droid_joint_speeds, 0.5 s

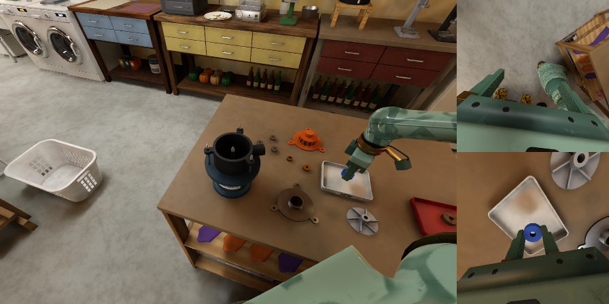R joints 78 92 -104 102 103 -70 6, 316 -535 54, 1 0 -100, -42 91 -1, 32. L joints 131 71 -107 104 154 -132 81, 404 401 358, 0 0 -100, 0 -100 0, 110. Torso joints 389. Base. Head -23 48. Camera 122 -31 574, 61 -26 -74, -39 -92 0

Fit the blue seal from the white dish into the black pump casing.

[0.19, -0.15, 0.37, 0.43, 0.30, -0.75, 0.30, 1.00, 0.00, 0.00, 0.00, 0.00, 0.00, 0.00, 0.00, 0.00, 0.000, 0.000, 0.000, 0.000, 0.00, 0.00]
